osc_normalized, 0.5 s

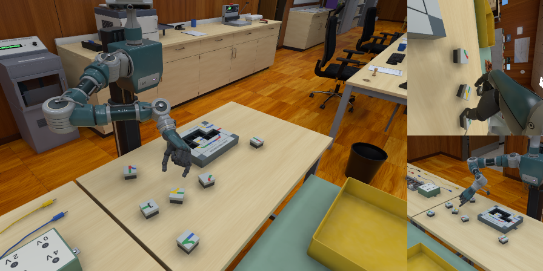R 552 -284 931, 19 -59 -79, 95 31 -1, 40, tips 16 9 125, 15 84 126, 6 43 74, -10 40 66, -21 39 60. Base. Camera 1042 -793 1515, -50 69 -53, 79 61 4

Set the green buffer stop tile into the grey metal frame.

[0.072, -0.563, -0.042, 0.008, -0.009, -0.562, 0.17, 0.000, 0.000, 0.000, 0.000, 0.000, 0.000, 0.000, 0.000, 0.000, 0.000, 0.000, 0.000, 0.000, 0.000, 0.000, 0.000, 0.000, 0.000]
